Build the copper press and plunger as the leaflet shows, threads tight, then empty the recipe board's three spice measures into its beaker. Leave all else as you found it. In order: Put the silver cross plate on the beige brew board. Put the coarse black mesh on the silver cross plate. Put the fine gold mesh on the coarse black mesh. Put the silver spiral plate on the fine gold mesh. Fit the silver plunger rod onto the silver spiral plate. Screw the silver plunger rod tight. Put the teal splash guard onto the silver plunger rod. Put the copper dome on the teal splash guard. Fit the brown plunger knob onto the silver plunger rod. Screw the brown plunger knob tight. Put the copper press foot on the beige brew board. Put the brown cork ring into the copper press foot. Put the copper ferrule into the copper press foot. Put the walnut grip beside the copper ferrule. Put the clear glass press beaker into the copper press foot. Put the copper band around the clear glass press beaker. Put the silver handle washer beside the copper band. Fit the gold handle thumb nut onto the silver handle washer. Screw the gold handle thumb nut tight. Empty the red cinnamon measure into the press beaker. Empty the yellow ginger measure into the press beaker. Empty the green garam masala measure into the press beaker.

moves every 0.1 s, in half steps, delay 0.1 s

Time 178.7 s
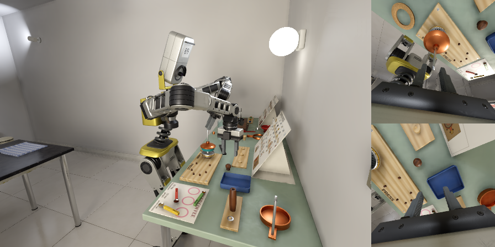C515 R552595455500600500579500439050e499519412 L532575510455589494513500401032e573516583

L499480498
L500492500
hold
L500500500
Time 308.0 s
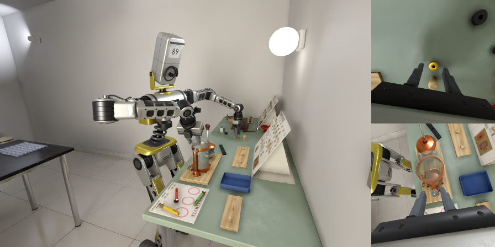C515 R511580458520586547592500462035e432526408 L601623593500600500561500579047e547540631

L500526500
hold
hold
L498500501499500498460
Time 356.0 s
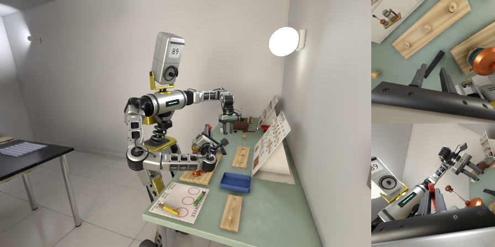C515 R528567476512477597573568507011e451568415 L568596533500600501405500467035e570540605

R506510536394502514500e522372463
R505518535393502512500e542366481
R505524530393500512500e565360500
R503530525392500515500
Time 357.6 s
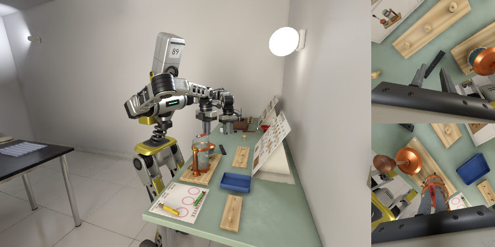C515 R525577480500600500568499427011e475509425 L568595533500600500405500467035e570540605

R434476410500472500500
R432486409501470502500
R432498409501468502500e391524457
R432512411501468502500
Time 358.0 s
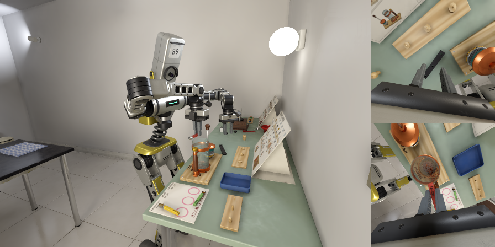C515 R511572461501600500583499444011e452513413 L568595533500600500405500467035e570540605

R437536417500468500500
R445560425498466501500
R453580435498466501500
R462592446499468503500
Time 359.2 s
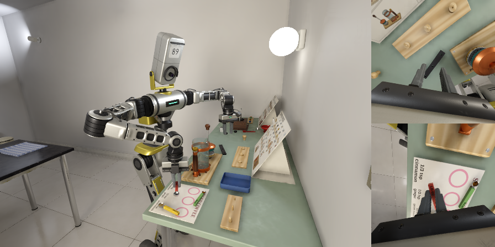C515 R487622428500600501600500503011e423539408 L568595533500600500405500467035e570540605

R500524500500500500500e512500497
R500514500e508500499
Re506500500
R500502500
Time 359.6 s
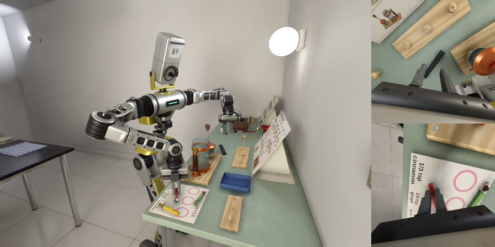C515 R487627428500600501600500504011e425540408 L568595533500600500405500467035e570539605

hold
hold
R500502500500500500515
hold
hold
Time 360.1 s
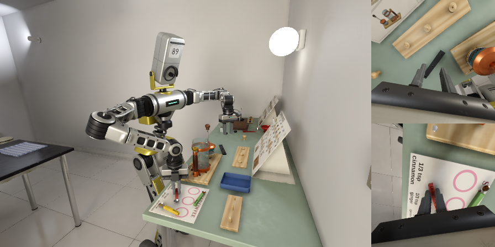C515 R487627428500600501600500504027e425540408 L568595533500600501405500467035e570540605

hold
hold
hold
R500488500
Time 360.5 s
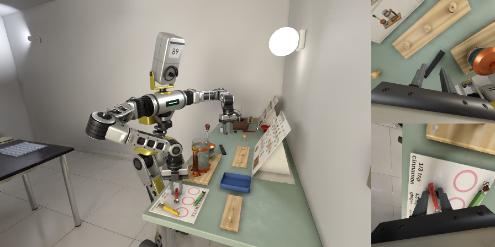C515 R487627428500600501600500504026e425540408 L568595533500600500405500467035e570540605

R500468500
R500446500
R500426500
R498434501
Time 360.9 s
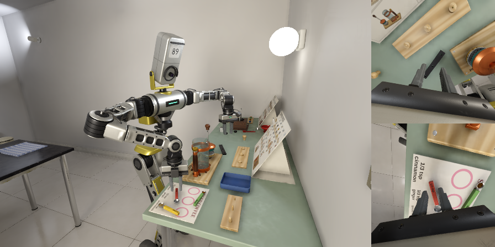C515 R487619428500600501600500504026e422537409 L568595533500600500405500467035e570540605

R500466500
hold
hold
hold
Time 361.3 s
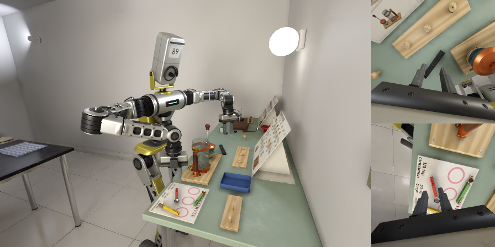C515 R487612428500600501600500504026e420536409 L568595533500600501405500467035e570540605

R498498490500522500500
R498498477500548500500
R498496467500568500500
R496496463500578500503
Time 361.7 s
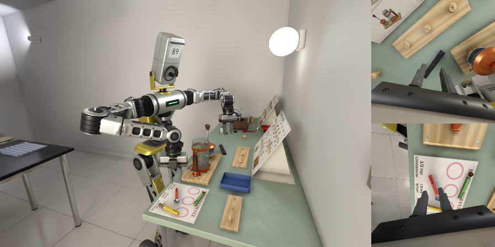C515 R487612424500600501598500481026e419536409 L568595533500600500405500467035e570540605

R497494460500582500500e491498504
R497496460500584500500e493494503
R497494460500584500500
R497494460498584501500
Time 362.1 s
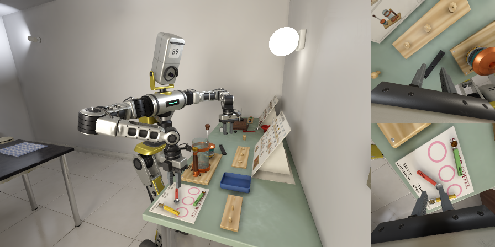C515 R486610415500600501563500423029e416536410 L568596533500600500405500467035e570540605

R497494460498584501500
R497496460500584500503
R497496460500584500500
R495496461500584500500e498496501
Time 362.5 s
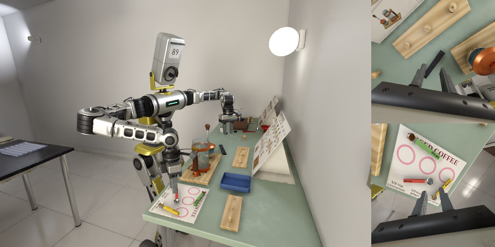C515 R486609407500600500514500401032e416536410 L568595533500600500405500467035e570540605

R497500460500584500500e500494500
R498506462500580500500e504500499
R498518473500558500500e504506499
R499524486498532501500e506506498
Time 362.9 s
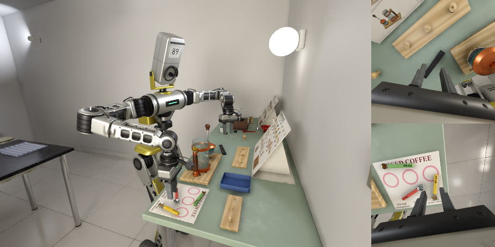C515 R485610399500600500456500410032e416536410 L568596533500600501405500467035e570540605

R500522496498512501500e510502498
R500516500
R500508500
hold
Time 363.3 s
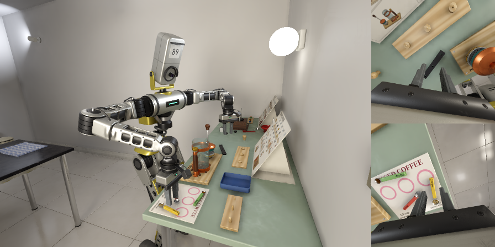C515 R485614398500600500448500415032e417537410 L568595533500600500405500467035e570540605

hold
hold
hold
R500518500502506499500
R499538503502512499497
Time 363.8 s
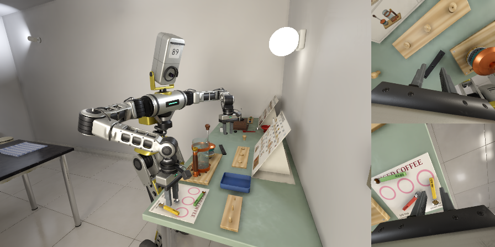C515 R485616398500600500447500415032e418537409 L568595533500600500405500467035e570540605

R499546503500510500500
R501542502500506500497
R501536502500502500500
R498530501500500500497
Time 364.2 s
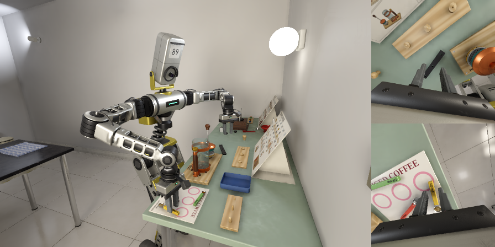C515 R485625399500600501442500418026e420539409 L568595533500600500405500467035e570540605

R500516500
hold
hold
R500500500500500500497
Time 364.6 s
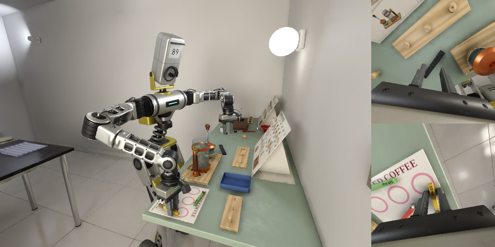C515 R485627399500600501442500418023e421540409 L568595533500600500405500467035e570540605

R500500500500500500497
R500500500500500500497
hold
R500500500500500500497
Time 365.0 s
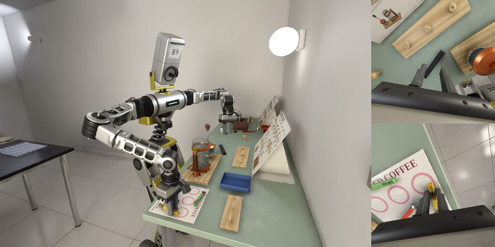C515 R485627399500600501442500418017e421540409 L568595533500600500405500467035e570540605

hold
R500500500500500500497
hold
R500500500500500500497
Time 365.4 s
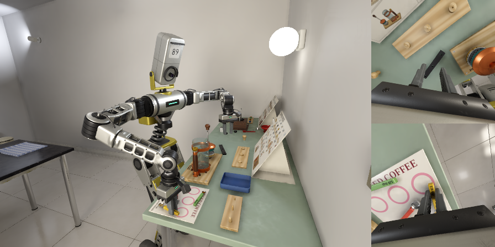C515 R485627399500600501442500418012e421540409 L568595533500600500405500467035e570540605

hold
hold
hold
R500474500
R500446500
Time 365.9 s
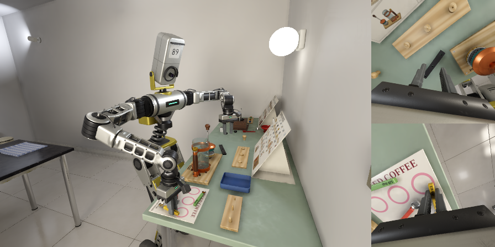C515 R485625399500600501442500418011e420540409 L568595533500600501405500467035e570540605

R501424504500498500500
R504412511500494500500
R515408528500484500500
R525410546500474500500e506474500
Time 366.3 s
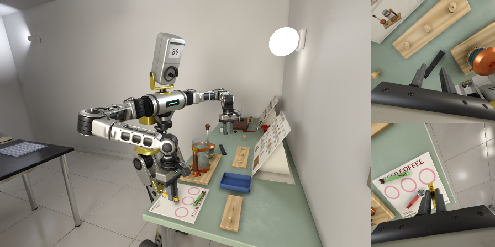C515 R486607402500600500447500415011e416536410 L568595533500600501405500467035e570540605

R532414558500468500500e518468497
R535418566501466502500
R536422570501464502500
R538426573500462500500
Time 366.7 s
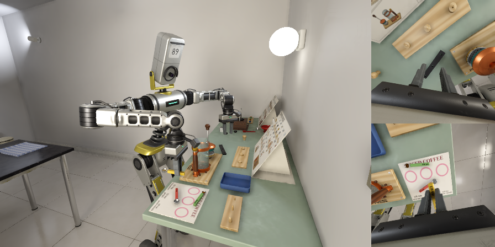C515 R493589415500600500470500405011e421529409 L568596533500600501405500467035e570540605

R540436581500462500500
R545448586501462502500
R549462590503462501500e576462502
R550476594502462499500
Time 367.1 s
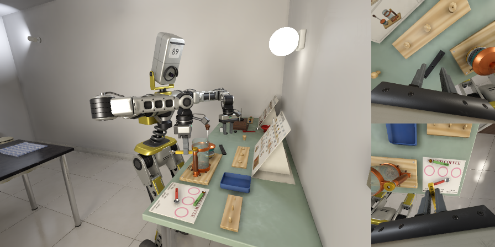C515 R503577433499600500498500400011e435522409 L568595533500600501405500467035e570540605

R552488598500462500500
R552496600500464500500
R552500598502464499500
R552500598502464499500
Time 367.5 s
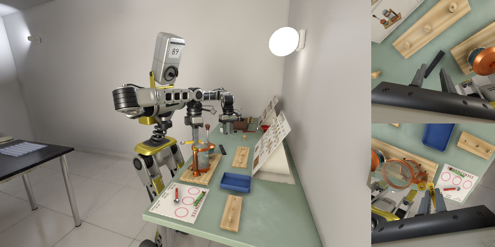C515 R513576454499600499525500403011e455517412 L568595533500600501405500467035e570540605

R552500598502464499500e598484541
R552500600502464499500
R552500598500464500500
R549504590500468500500
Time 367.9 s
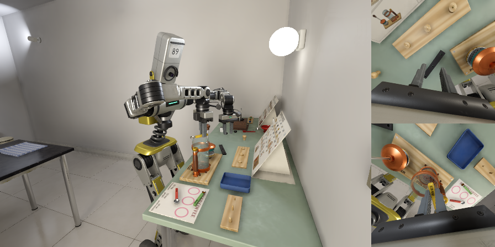C515 R524576476499600500550500414011e476515423 L568595533500600501405500467035e570540605

R536510570502476499500
R523516542502484499500
R512516519501492497500
R504514505
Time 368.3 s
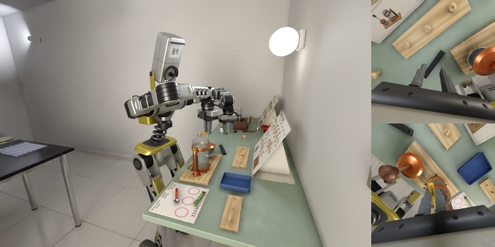C515 R530579486499600500561500421011e486517430 L568595533500600501405500467035e570540605

R500508500500500500500
hold
hold
hold
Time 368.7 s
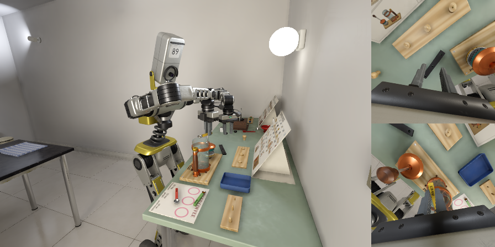C515 R530580486499600500562500421011e486517430 L568595533500600500405500467035e570540605

hold
R500492500522500496500
R500482500549500494500
R499474496572500491500
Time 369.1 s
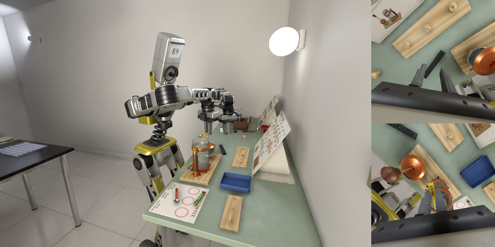C515 R530578487502599517562512422011e481522424 L568595533500600500405500467035e570540605

R500470494585500488500
R497470488590500488500
R498472484585500488500
R498476484575500490500
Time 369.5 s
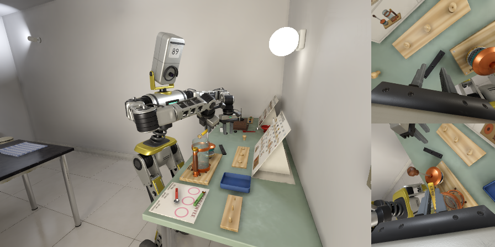C515 R530571484509569572564551443011e462543411 L568595533500600500405500467035e570540605

R498482484569500490500e448576495
R498486484565500491500
R499488481562500493500
R499492481560500494500
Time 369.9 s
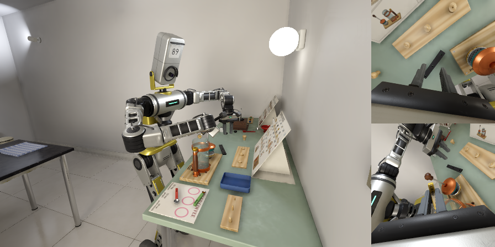C515 R529568480512522597568569476011e452559412 L568595533500600500405500467035e570540605

R496494480561498491500
R496496480561498491500
R496498480561500491500
R496500480559500492500
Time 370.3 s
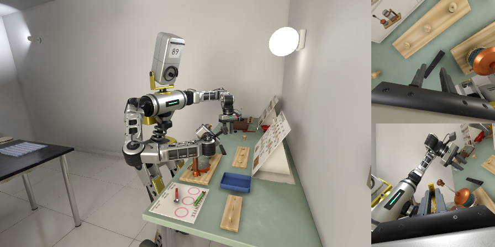C515 R529567476512482598572569504011e450574417 L568595533500600500405500467035e570540605

R496502480555500493500
R500504483551500493500
R499506486546500492500
R498504490533500496500
